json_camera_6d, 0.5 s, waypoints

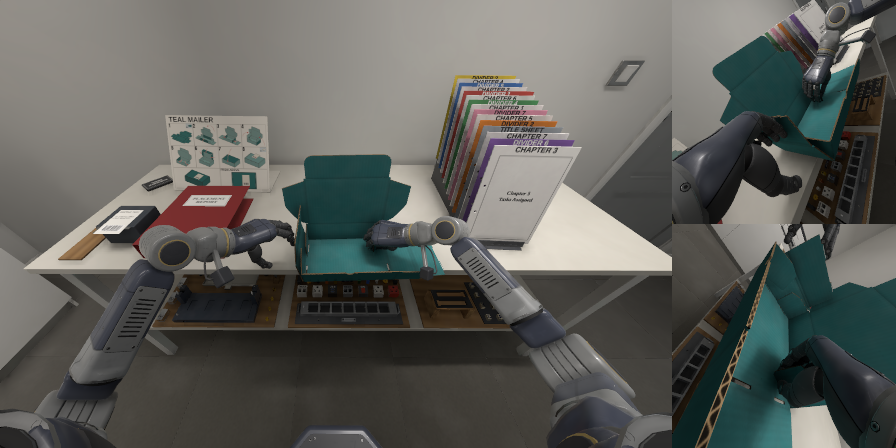R 124 73 698, -13 36 93, -96 -27 -3, 1, tips 10 40 122, 20 56 123, 4 57 124, -13 56 121, -27 58 109. L -142 72 565, 27 52 81, -65 72 -24, 64, tips 15 -8 124, 21 -86 126, 4 -88 125, -12 -86 121, -28 -89 109. Base. Head 0 41. Camera 1330, 0 -75 -66
{"right": {"position": [0.124, 0.073, 0.698], "rotation": [-0.237, 0.895, -0.377, -0.963, -0.269, -0.033], "gripper": 0.001, "thumb": [0.010, 0.040, 0.122], "index": [0.020, 0.056, 0.123], "middle": [0.004, 0.057, 0.124], "ring": [-0.013, 0.056, 0.121], "little": [-0.027, 0.058, 0.109]}, "left": {"position": [-0.142, 0.072, 0.565], "rotation": [0.705, 0.467, -0.534, -0.655, 0.718, -0.237], "gripper": 0.064, "thumb": [0.015, -0.008, 0.124], "index": [0.021, -0.086, 0.126], "middle": [0.004, -0.088, 0.125], "ring": [-0.012, -0.086, 0.121], "little": [-0.028, -0.089, 0.109]}, "base": [0.000, 0.000, 0.000], "head": [0.004, 0.718]}

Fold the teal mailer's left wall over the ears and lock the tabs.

{"right": {"position": [0.120, 0.089, 0.709], "rotation": [-0.221, 0.889, -0.400, -0.967, -0.253, -0.029], "gripper": 0.000, "thumb": [0.017, 0.050, 0.119], "index": [0.021, 0.053, 0.123], "middle": [0.004, 0.056, 0.123], "ring": [-0.012, 0.055, 0.120], "little": [-0.027, 0.057, 0.108]}, "left": {"position": [-0.120, 0.088, 0.561], "rotation": [0.960, 0.185, -0.208, -0.241, 0.928, -0.285], "gripper": 0.076, "thumb": [0.015, -0.004, 0.124], "index": [0.022, -0.097, 0.124], "middle": [0.004, -0.091, 0.125], "ring": [-0.012, -0.091, 0.122], "little": [-0.027, -0.092, 0.108]}, "base": [0.000, 0.000, 0.000], "head": [0.003, 0.718]}
